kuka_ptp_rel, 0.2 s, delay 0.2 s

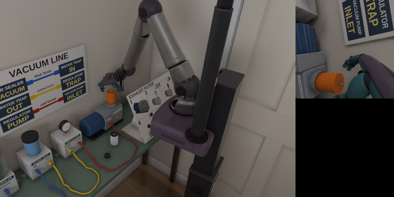R joints 6 38 -6 118 -13 -23 -32, 552 -91 247, 22 -44 -87, 89 46 -1, 72, tips 15 3 125, 24 90 126, 6 90 125, -10 40 66, -21 39 60. Torso joints 868. Base. Camera -244 902 1015, 40 -74 -54, -86 -51 6

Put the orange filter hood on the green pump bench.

PTP_REL {A1 0.78, A2 2.39, A3 0.03, A4 -1.32, A5 -0.60, A6 -1.18, A7 0.08}
GRIP(62.7)
SET_thumb({thumb_x 0.1, thumb_y 2.6, thumb_z 0.0})
SET_index({index_x 0.0, index_y -1.3, index_z 0.0})
SET_middle({middle_x 0.0, middle_y -1.9, middle_z 0.0})
